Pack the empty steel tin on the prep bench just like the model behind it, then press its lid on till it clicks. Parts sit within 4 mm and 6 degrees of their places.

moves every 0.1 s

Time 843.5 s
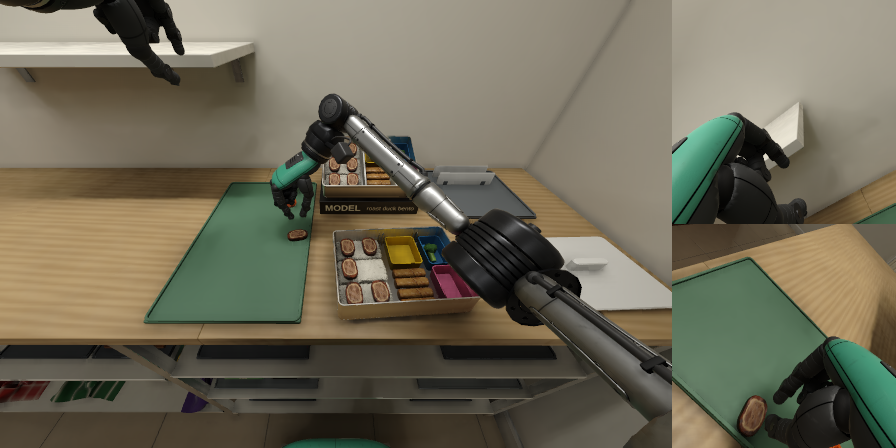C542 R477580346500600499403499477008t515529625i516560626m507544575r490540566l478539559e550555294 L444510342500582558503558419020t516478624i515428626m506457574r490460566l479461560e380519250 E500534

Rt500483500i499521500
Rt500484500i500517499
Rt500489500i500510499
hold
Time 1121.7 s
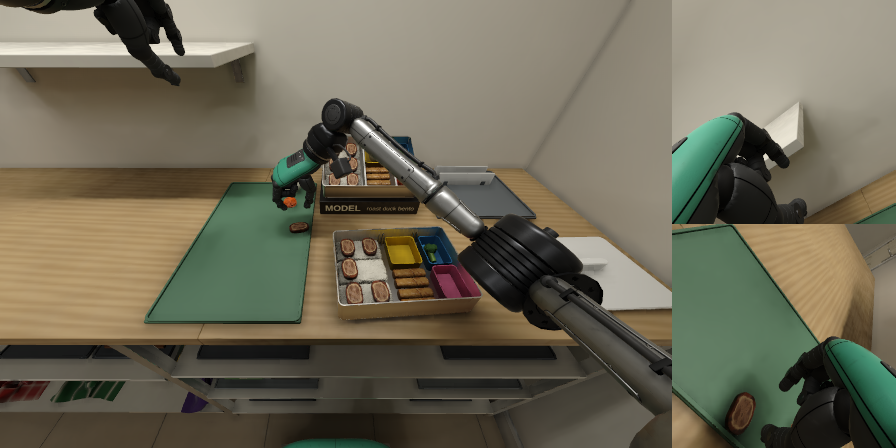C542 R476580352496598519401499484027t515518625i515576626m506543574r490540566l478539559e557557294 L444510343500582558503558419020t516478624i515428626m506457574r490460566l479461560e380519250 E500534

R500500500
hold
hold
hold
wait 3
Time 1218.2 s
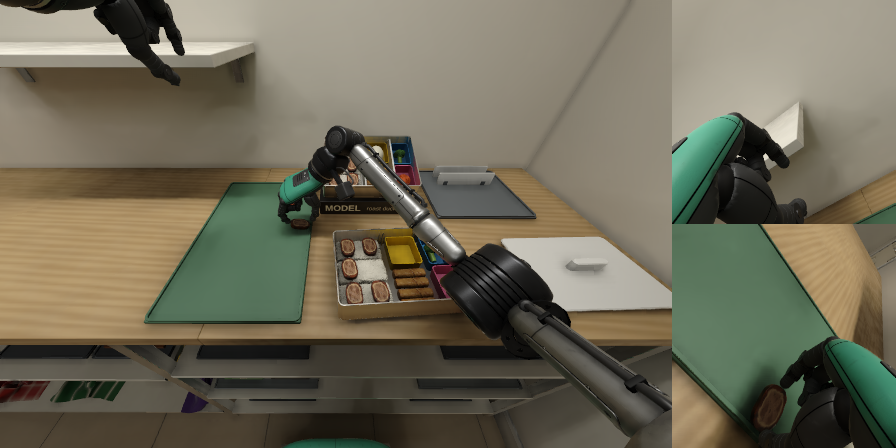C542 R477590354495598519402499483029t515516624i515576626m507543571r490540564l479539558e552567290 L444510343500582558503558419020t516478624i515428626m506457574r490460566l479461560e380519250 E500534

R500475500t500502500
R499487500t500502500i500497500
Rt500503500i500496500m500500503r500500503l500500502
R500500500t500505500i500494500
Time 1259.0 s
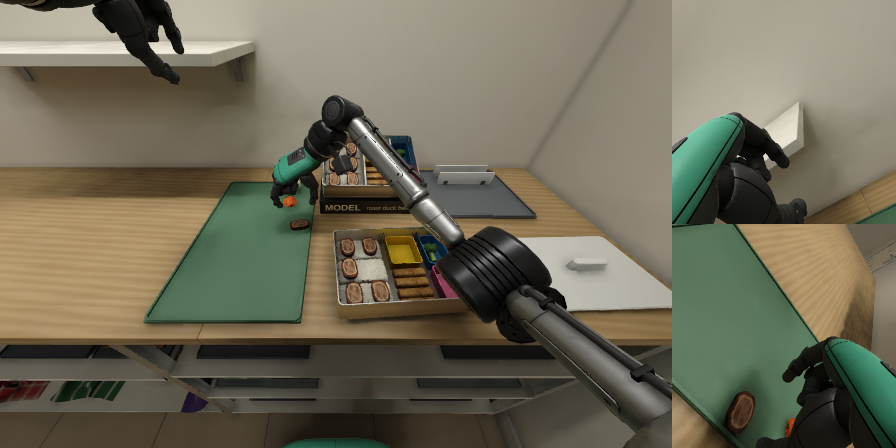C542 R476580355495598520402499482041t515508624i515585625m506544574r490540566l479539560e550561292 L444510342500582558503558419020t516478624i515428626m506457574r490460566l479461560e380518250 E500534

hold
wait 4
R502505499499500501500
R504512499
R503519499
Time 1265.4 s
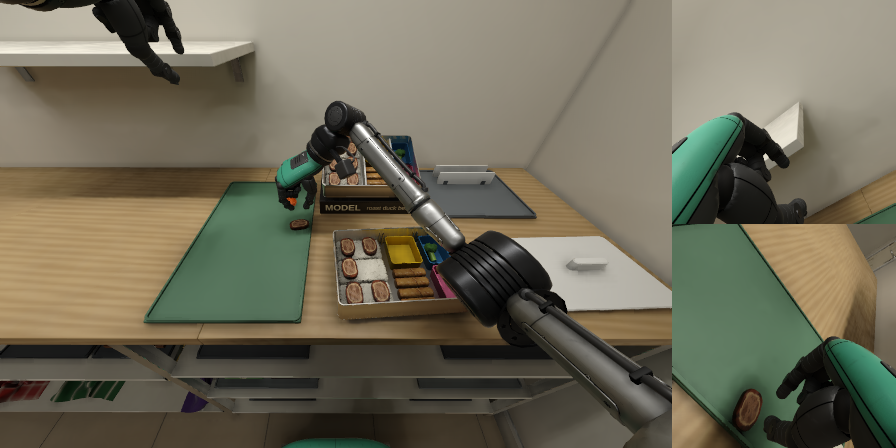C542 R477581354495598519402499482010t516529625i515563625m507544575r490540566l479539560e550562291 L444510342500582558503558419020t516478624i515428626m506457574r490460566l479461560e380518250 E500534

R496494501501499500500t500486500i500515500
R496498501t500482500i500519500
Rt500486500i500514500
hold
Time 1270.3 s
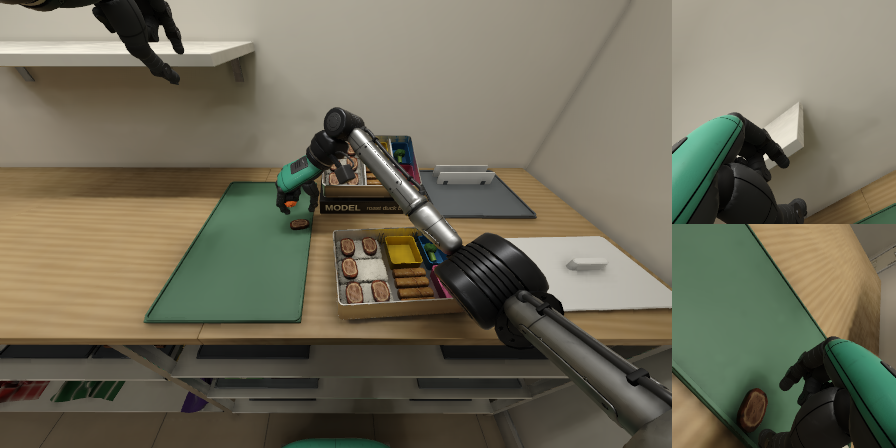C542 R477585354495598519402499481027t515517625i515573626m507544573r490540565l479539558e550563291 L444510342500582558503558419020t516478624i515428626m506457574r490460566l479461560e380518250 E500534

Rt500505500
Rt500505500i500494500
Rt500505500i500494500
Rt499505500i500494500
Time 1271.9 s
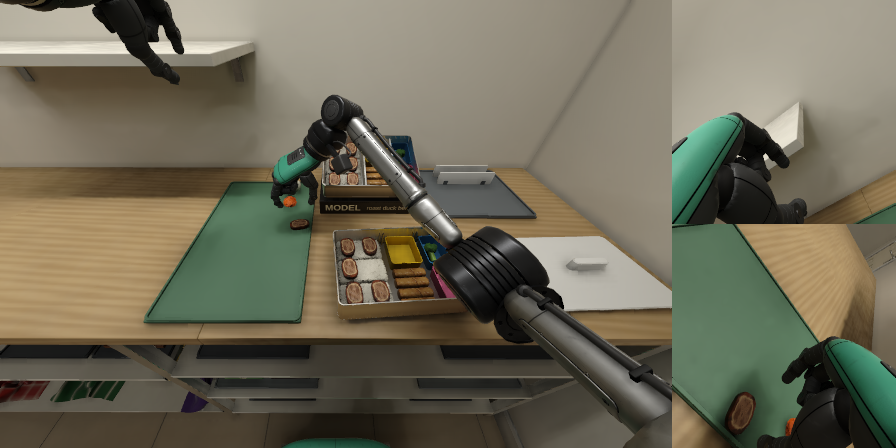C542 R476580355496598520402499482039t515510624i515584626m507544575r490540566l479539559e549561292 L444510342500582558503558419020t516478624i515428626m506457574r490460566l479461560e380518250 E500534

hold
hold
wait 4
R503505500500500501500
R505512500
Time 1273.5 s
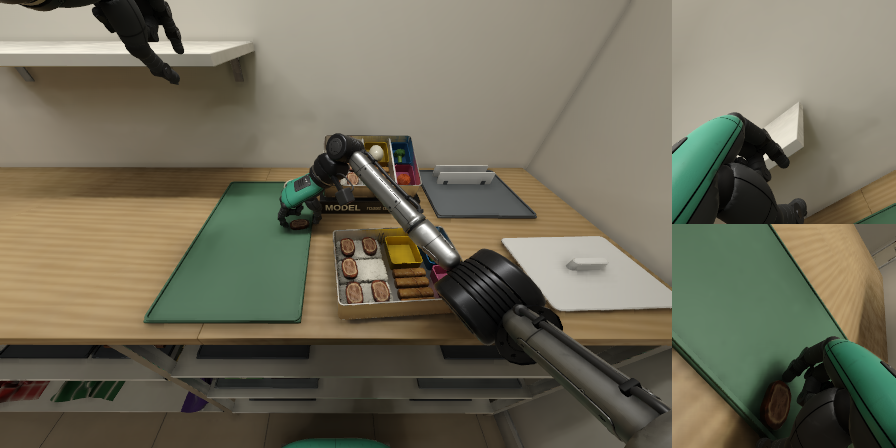C542 R477595355494598519402498482041t515508624i515585625m507544575r490540566l479539559e550569289 L444510342500582558503558419020t516478624i515428626m506457574r490460566l479461560e380518250 E500534

R500500499
hold
Rt500505500i500497500
Rt500507500i500495500
hold
Rt500504500i500495500
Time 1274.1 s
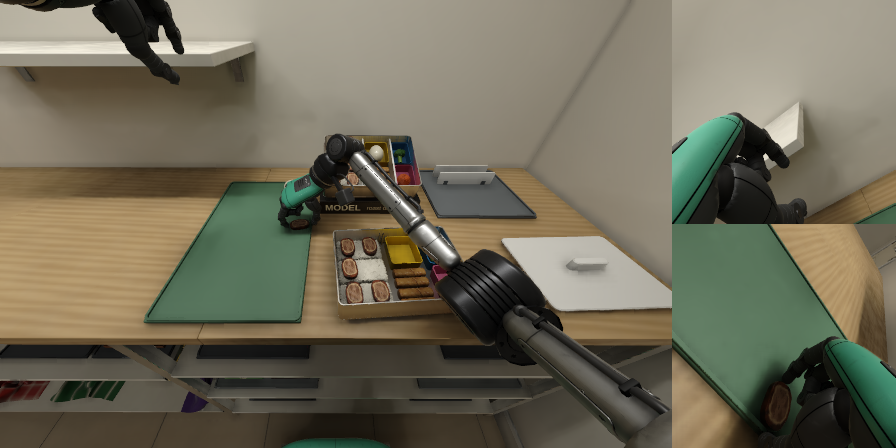C542 R477595355494598519402497482034t515514624i515582625m507544575r490540566l479539559e551569289 L444510342500582558503558419020t516478624i515428626m506457574r490460566l479461560e380518250 E500534

Rt500498500i500495500
Rt500498500i500495500
Ri500495500
Ri500498500
Rt500502500m500500499r500500499l500500499
Rm500500498r500500498
Rt500503500i500498500l500500498
Rm500500498r500500498
hold
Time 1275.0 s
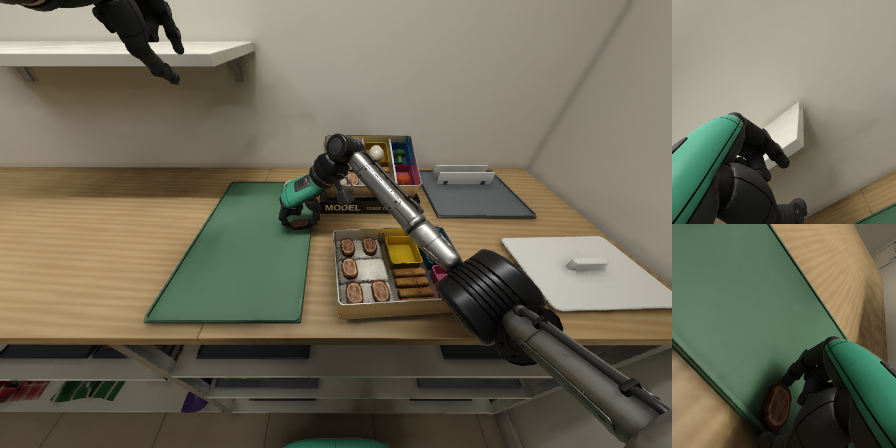C542 R477595355494598519402497482033t515514624i514579626m507544572r490540564l478539557e551569289 L444510342500582558503558419020t516478624i515428626m506457574r490460566l479461560e380518250 E500534

Ri501497500
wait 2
R500495500
R500488500
R500478500
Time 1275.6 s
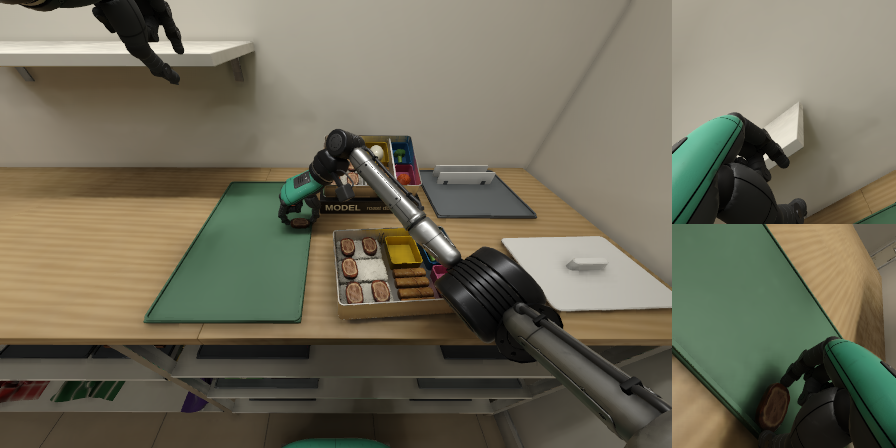C542 R477592355494598519402498482031t515515624i515578626m507544572r490540564l478539557e550568289 L444510342500582558503558419020t516478624i515428626m506457574r490460566l479461560e380518250 E500534

R500472500500500499500t500502500i500497500
R500475500
Rt500502500i500498500
R500497500t500503500i500497500m500500503r500500502l501500502
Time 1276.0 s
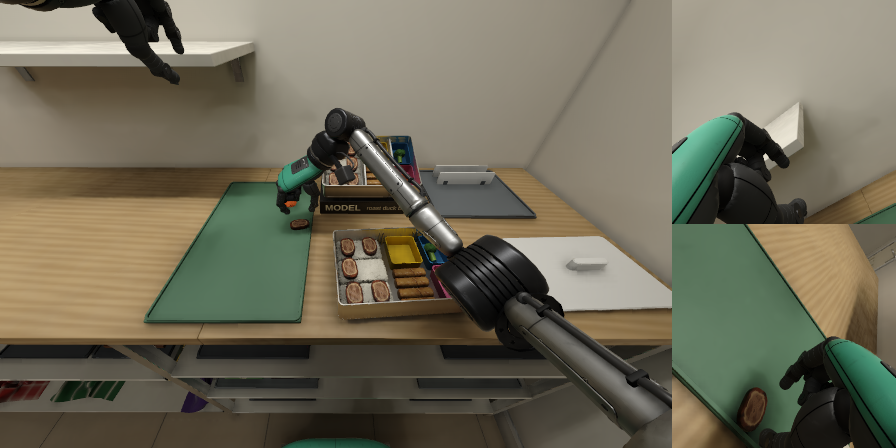C542 R477585355495598519402499482028t515517624i515575626m507544572r490540564l478539557e550564291 L444510342500582558503558419020t516478624i515428626m506457574r490460566l479461560e380518250 E500534

Rt500505500i500494500
hold
Rt500505500i500494500l500500501
Rt500504500i500494500
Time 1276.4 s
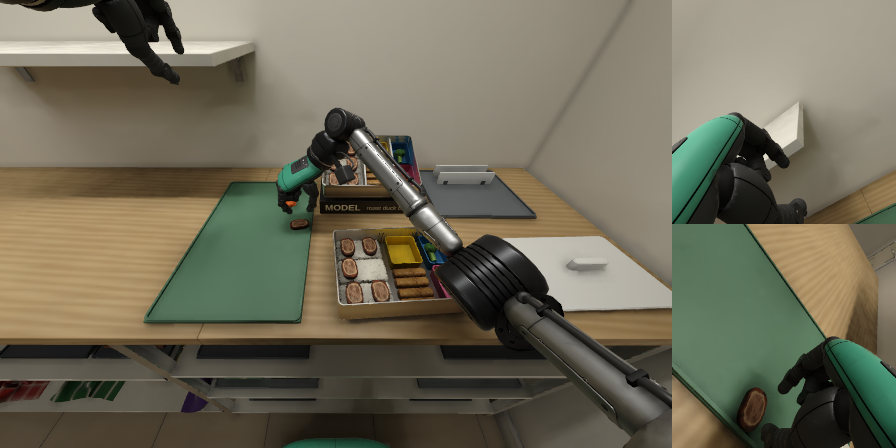C542 R477585355495598519402498482019t515522624i515568626m507544575r490540566l479539559e550564291 L444510342500582558503558419020t516478624i515428626m506457574r490460566l479461560e380518250 E500534

Rt500504500i500494500
Rt500504500i500494500
Rt500505500i500494500
R500497500t500505500i501494500
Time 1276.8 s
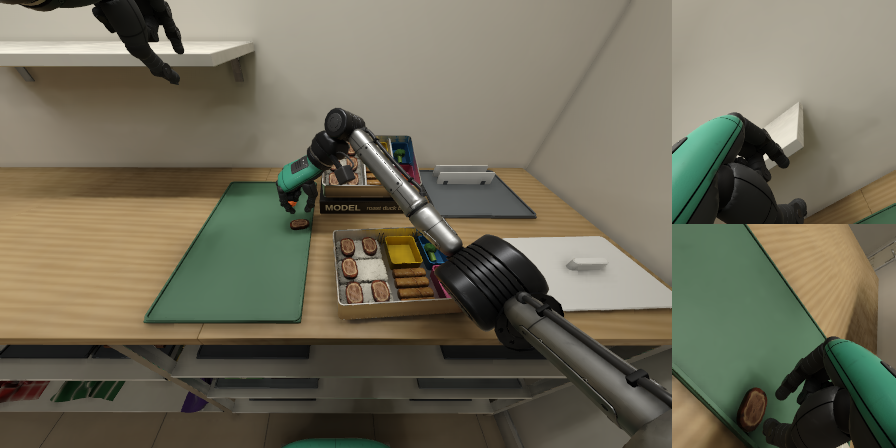C542 R477585355495598519402499482010t515527625i516561626m507544575r490540566l479539560e550564291 L444510342500582558503558419020t516478624i515428626m506457574r490460566l479461560e380518250 E500534

R500492500t500505500i501494500
R500488499t500505500i501494500
R500486499t499501500i499501500
R498490500501501500500t500494500i499512499
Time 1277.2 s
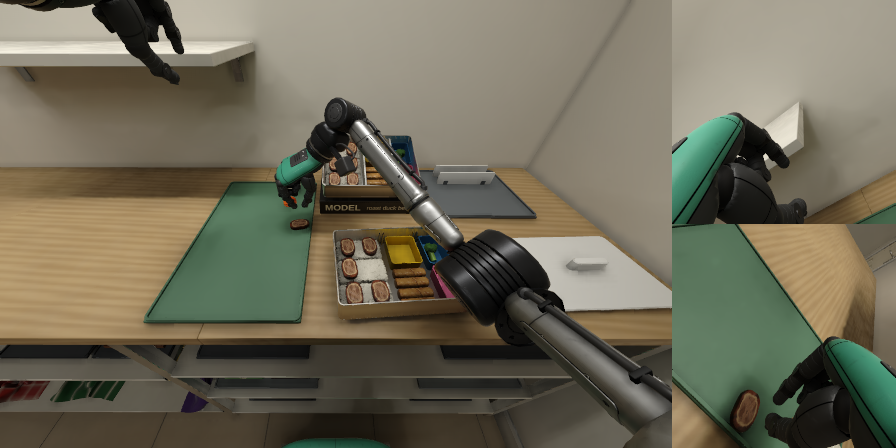C542 R477580355495598519402498483004t515531625i516557626m507544575r490540566l479539560e550562291 L444510342500582558503558419020t516478624i515428626m506457574r490460566l479461560e380518250 E500534

R496495501t500487500i499519500e501494502
Rt500483500i499521500
Rt500482500i500519500
Rt500488500
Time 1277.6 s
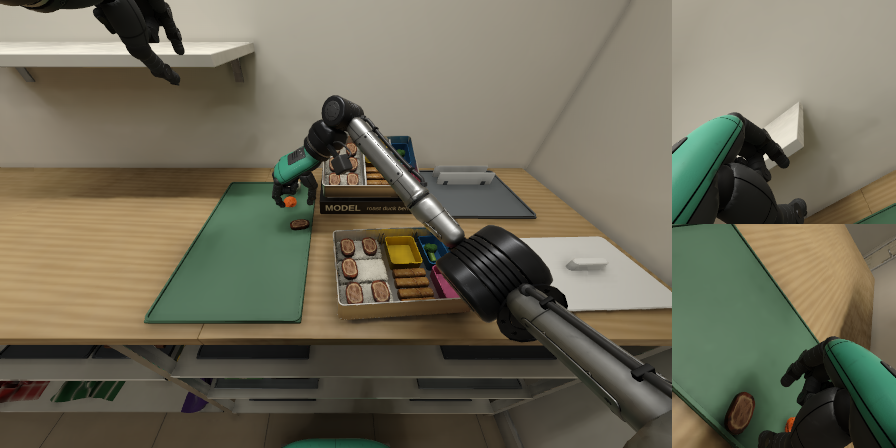C542 R476580355495598520401499483036t515512625i515581626m507544575r490540566l479539560e550561292 L444510342500582558503558419020t516478624i515428626m506457574r490460566l479461560e380519250 E500534

hold
Ri500502500
hold
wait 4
R502506499
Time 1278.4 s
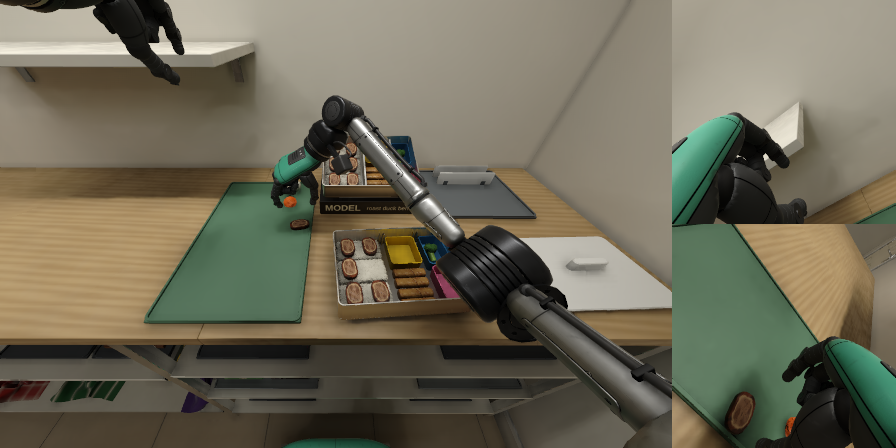C542 R476580355495598520401499483042t515508625i515585626m507544575r490540566l479539560e550561292 L444510342500582558503558419020t516478624i515428626m506457574r490460566l479461560e380519250 E500534

R503513499
R503520499500500501500
R501523500
R501524500
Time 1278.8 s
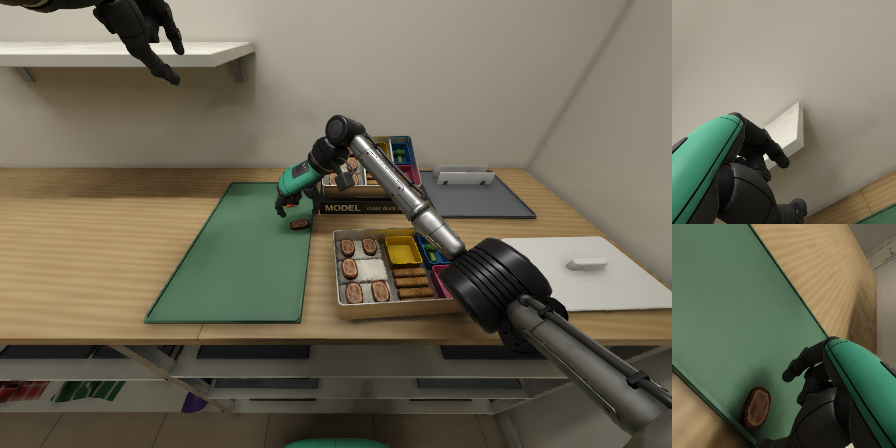C542 R477588355495598520401498483042t515508625i515585626m507544575r490540566l479539560e551565290 L444510342500582558503558419020t516478624i515428626m506457574r490460566l479461560e380519250 E500534

R500524500
R500519500
R500514499
hold
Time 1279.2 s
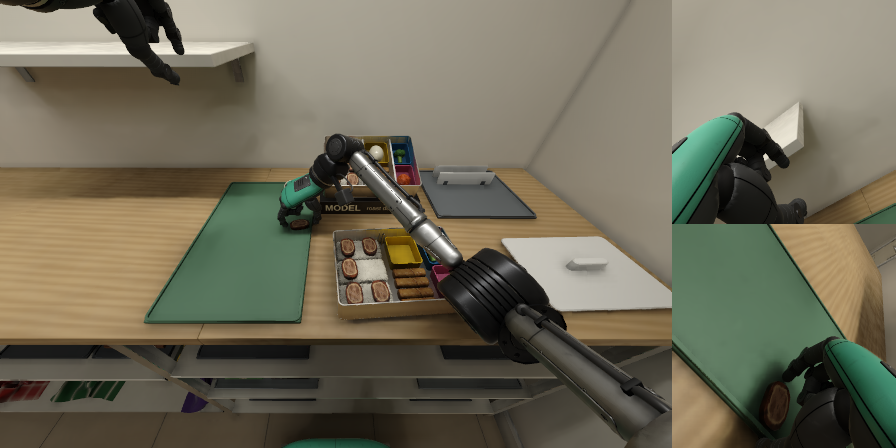C542 R477596355494598520401498483041t515508625i515585626m507544575r490540566l479539560e551569289 L444510342500582558503558419020t516478624i515428626m506457574r490460566l479461560e380519250 E500534

R500502500
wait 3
Rt500502500i500498500
Rt500504500i500496500
hold
Rt500503500i500496500
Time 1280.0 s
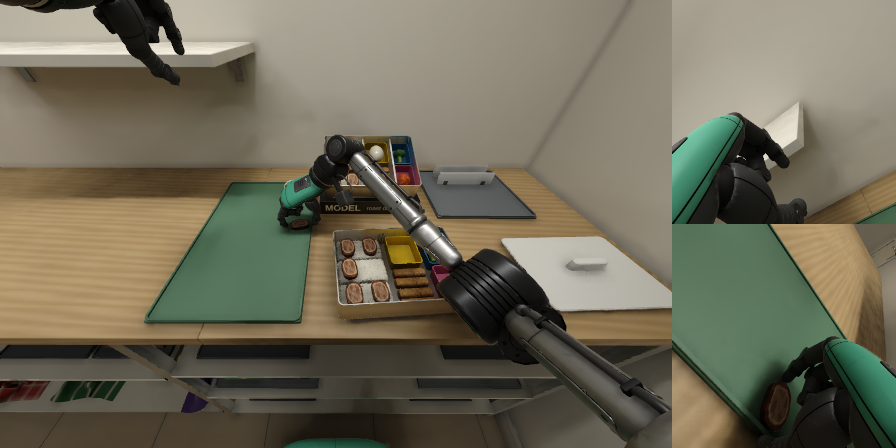C542 R477596355494598520401497483038t515511625i515584626m507544575r490540566l479539560e551569289 L444510342500582558503558419020t516478624i515428626m506457574r490460566l479461560e380519250 E500534

Rt500503500i500496500
Rt500503500i500496500
Rt500503500i500495500
Rt500498500
hold
Ri500495500
hold
Ri500495500
Ri501495500
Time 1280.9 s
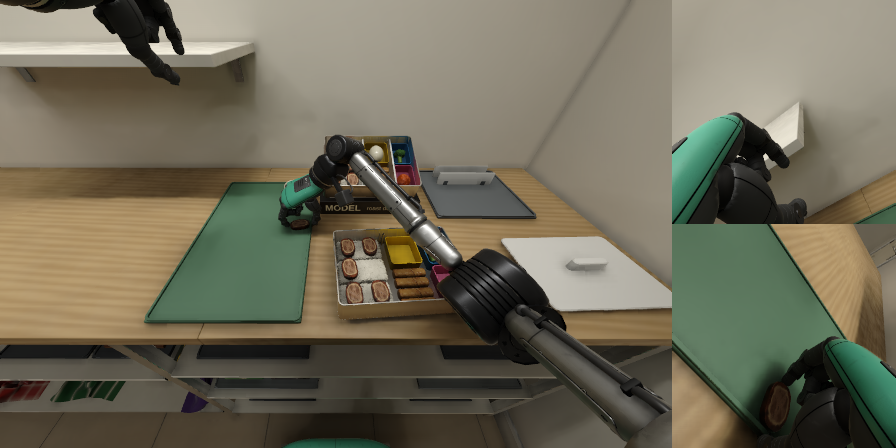C542 R477595355494598520401497483036t515511625i514580626m507544575r490540566l479539560e551569289 L444510342500582558503558419020t516478624i515428626m506457574r490460566l479461560e380519250 E500534

Ri501494500
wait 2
Rt500501500i501497500m500500499
Rt500502500m500500498r500500499l500500499
Rl500500498
Ri500496500m500499498r500500498
Rt500501500
hold
Rt500502499m500500499
hold
Rt500502500i501495499
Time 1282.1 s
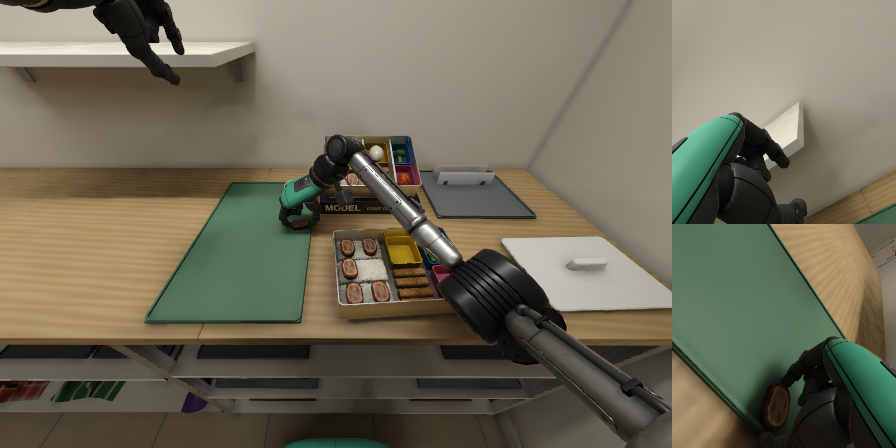C542 R477595355494598520401497483032t515514624i514579626m507543571r490540564l479539558e551569289 L444510342500582558503558419020t516478624i515428626m506457574r490460566l479461560e380519250 E500534

R501500500
R501495500500500499500
R501488500
R500478500500500499500
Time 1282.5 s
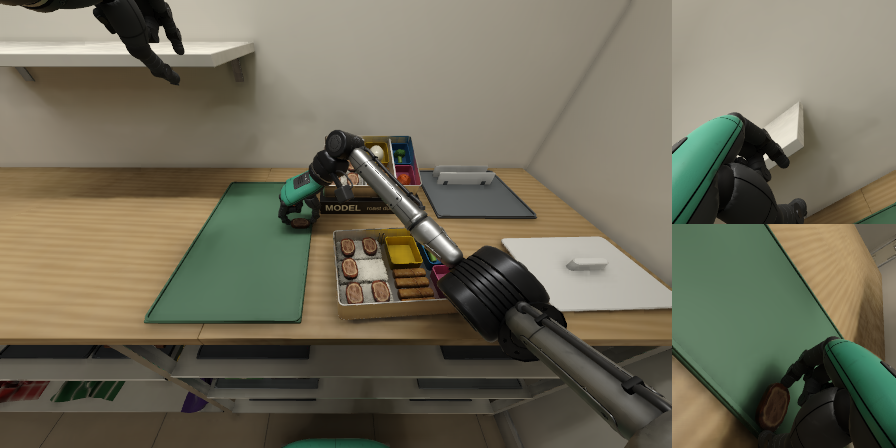C542 R477593355495598519401498483030t515515625i515577625m507543571r490540564l479539558e551568289 L444510342500582558503558419020t516478624i515428626m506457574r490460566l479461560e380519250 E500534

R500472500
R499475499500500499500t500501500i500497500
R499487499
Rt500503500m500500503r500500502l500500502
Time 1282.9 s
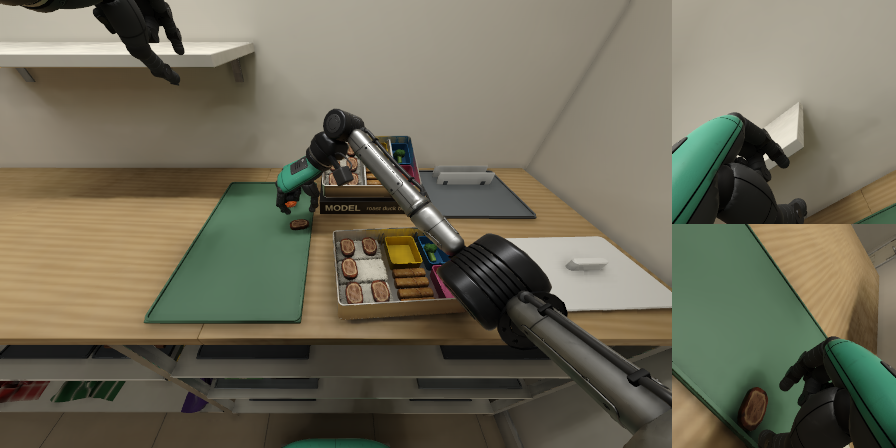C542 R477585355496598519401500483028t515515625i515573625m507543571r490540564l479539558e551564291 L444510342500582558503558419020t516478624i515428626m506457574r490460566l479461560e380519250 E500534

Rt500505500i500496500
Rt500505500
Rt500505500i500496500
Rt500505500i500496500
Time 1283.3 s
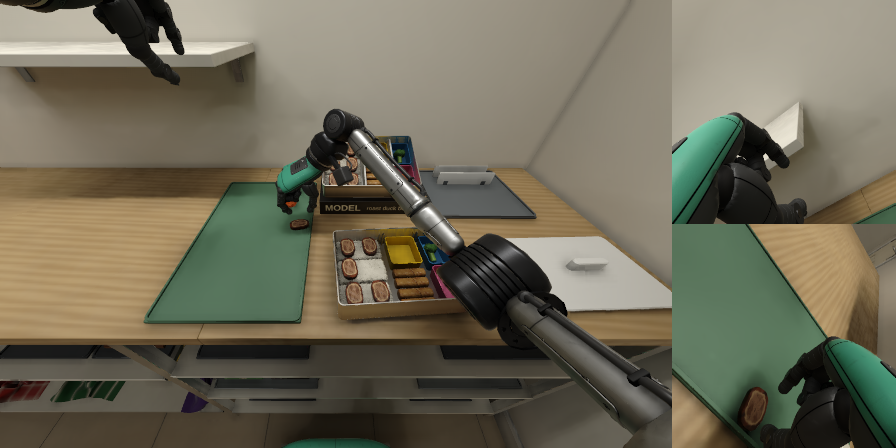C542 R477585355496598519401500483020t515521625i515569625m507543574r490540566l478539560e550564291 L444510342500582558503558419020t516478624i515428626m506457574r490460566l479461560e380519250 E500534

Rt500505500i500496500
Rt500505500i500496500
R500497500t500505500i500496500
R500493500t499505500i500496500
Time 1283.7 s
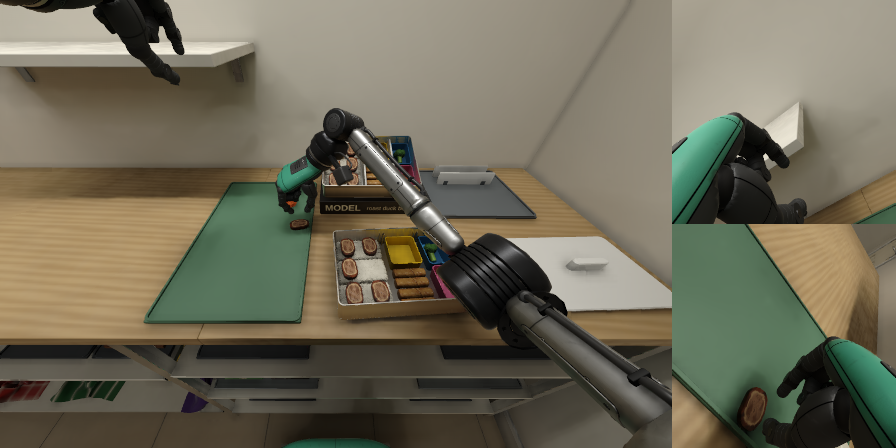C542 R477584355496598519401500483012t516527625i515564625m507543574r490540566l478539560e550564291 L444510342500582558503558419020t516478624i515428626m506457574r490460566l479461560e380519250 E500534

R500488500t499505500i500496500
R500486499t500499500i500501500
R499489500500499501500t500492500i500509500
R497495501500498501500t500486500i499515500
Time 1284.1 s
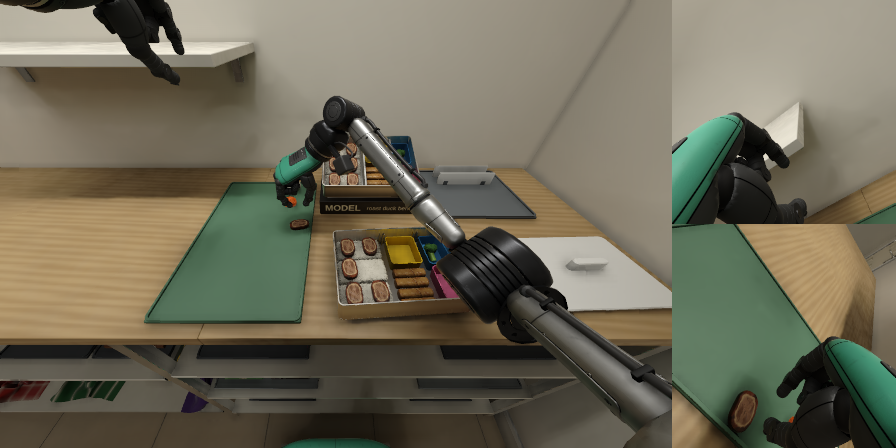C542 R477580355495598519402499482015t515525625i515567625m507543574r490540566l478539560e550561292 L444510342500582558503558419020t516478624i515428626m506457574r490460566l479461560e380519250 E500534

R497499501t500483500i500518500
Rt500486500i500515500
Ri500509500
hold
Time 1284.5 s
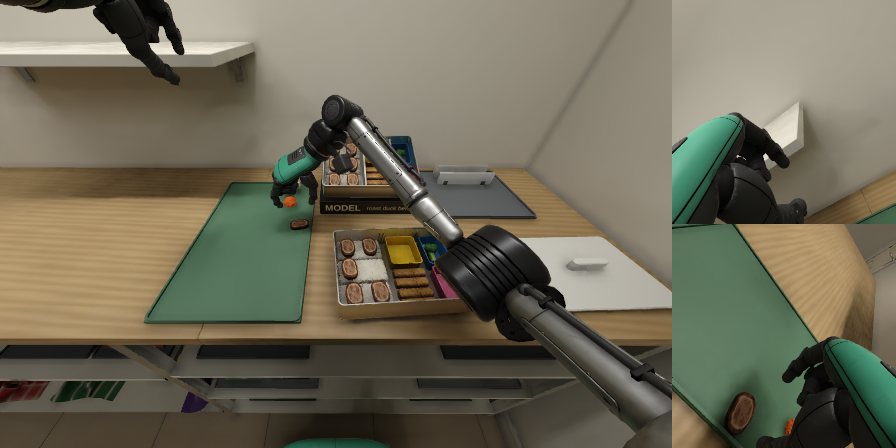C542 R476580355495598519402499481040t515509625i515585625m507543574r490540566l478539560e549561292 L444510342500582558503558419020t516478624i515428626m506457574r490460566l479461560e380519250 E500534

hold
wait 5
R502506500
R504513500500500501500
R503520500
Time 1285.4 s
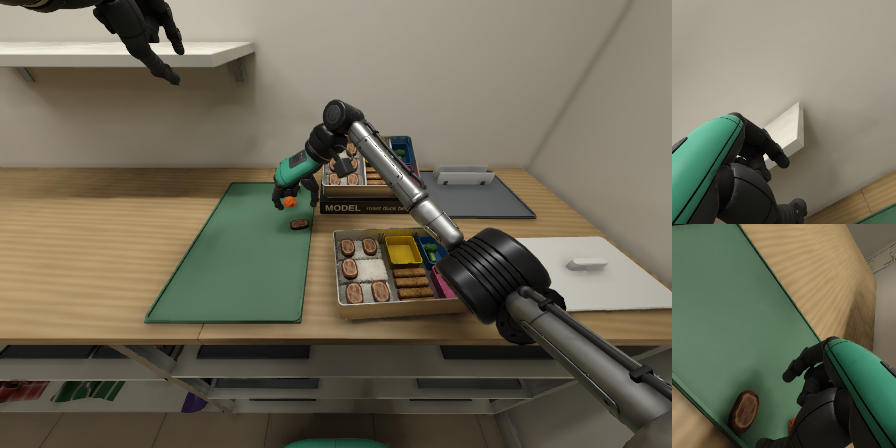C542 R477582355495598520402498481041t515508625i515585625m507543574r490540566l478539560e550562292 L444510342500582558503558419020t516478624i515428626m506457574r490460566l479461560e380519250 E500534

R502523500
R500525500
R500524499
R500519499
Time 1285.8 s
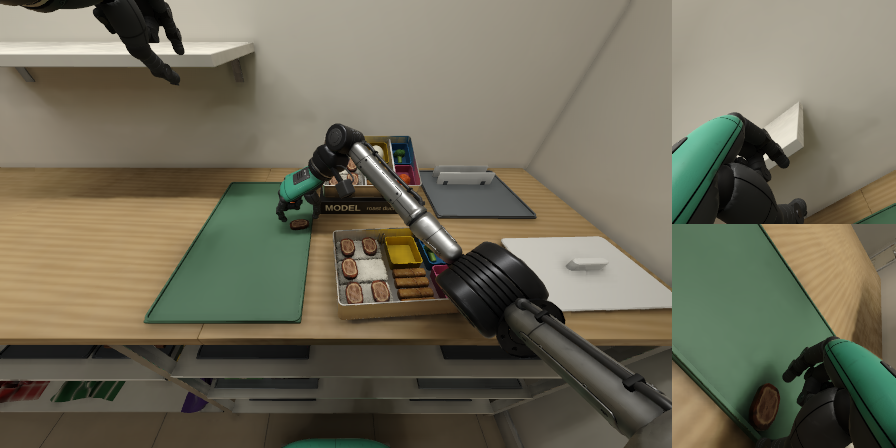C542 R477592355494598519402498482041t515508625i515585625m507543574r490540566l478539560e551567290 L444510342500582558503558419020t516478624i515428626m506457574r490460566l479461560e380519250 E500534

R500513499
R500506500
hold
hold
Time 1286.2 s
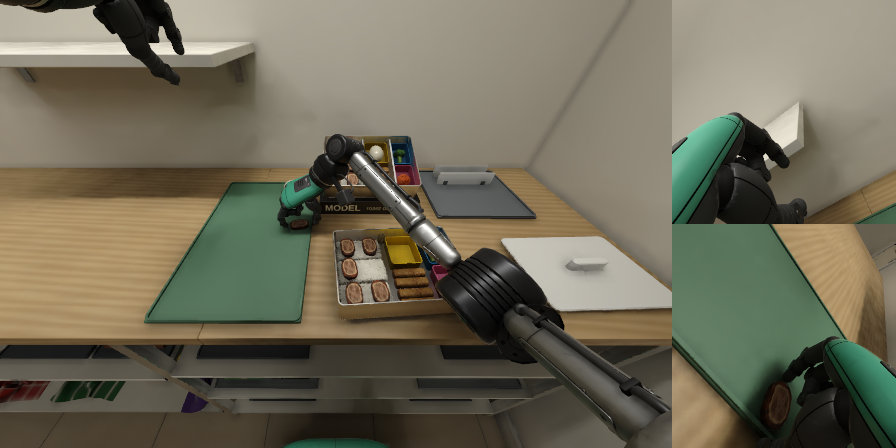C542 R477596355494598519402498482041t515508625i515585625m507543574r490540566l478539560e551568289 L444510342500582558503558419020t516478624i515428626m506457574r490460566l479461560e380519250 E500534

Rt500504500i500495500
hold
Rt500504500i500495500
Rt500503500i500495500
Rt500503500i500495500
